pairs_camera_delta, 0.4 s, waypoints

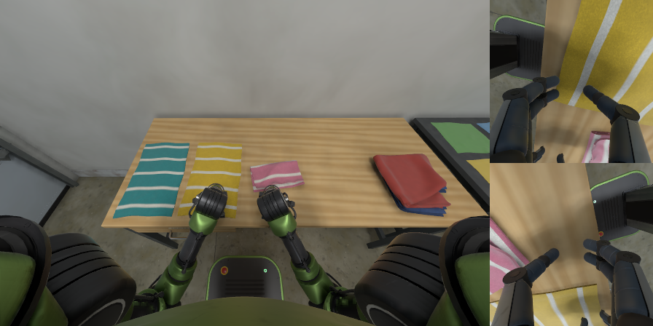R 97 196 695, 0 58 81, -22 79 -57, 36, tips 0 -27 146, 12 26 146, -12 26 146. L -106 190 698, 0 58 81, -14 -80 58, 35, tips 0 27 145, 12 -26 147, -12 -26 147. Base. Head 0 54. Camera 1534, 0 -58 -81

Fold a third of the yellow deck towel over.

R: position x=-2 y=+0 z=+0 rotation rx=+0.0 ry=+0.1 rz=-0.1 grip=-1 thumb thumb_x=+0 thumb_y=+1 thumb_z=-1 index index_x=+0 index_y=+0 index_z=+0 middle middle_x=+0 middle_y=+0 middle_z=+0 | L: position x=-2 y=+0 z=+0 rotation rx=+0.0 ry=+0.1 rz=-0.1 grip=-1 thumb thumb_x=+0 thumb_y=+0 thumb_z=+0 index index_x=+0 index_y=+0 index_z=+0 middle middle_x=+0 middle_y=+0 middle_z=+0 | base forward=-1 left=+107 turn_left=+0.0 | head pan=-0.1 tilt=+0.0
